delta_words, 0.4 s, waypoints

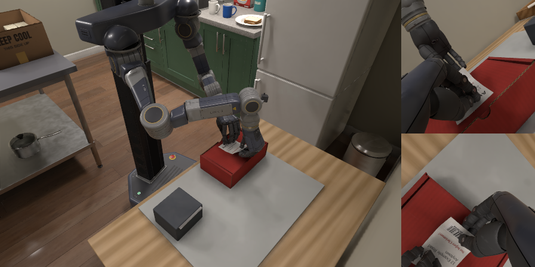R 159 703 739, -38 85 37, 69 53 -50, 0, tips 15 39 124, 21 54 125, 4 53 125, -12 49 122, -28 51 109. L 98 724 799, 13 84 -52, -32 53 78, 0, tips 15 -50 120, 26 -47 124, 4 -49 124, -12 -51 122, -28 -53 109. Base. Camera 1618, -1 65 76, 100 1 0

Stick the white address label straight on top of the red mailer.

R right 0 tipaway 0 open 26t500489500i500518500m500514499r500517500l500515500 L down 2 tipaway 0t500502501i495502500m500501500r500504500l500503500 B500500500
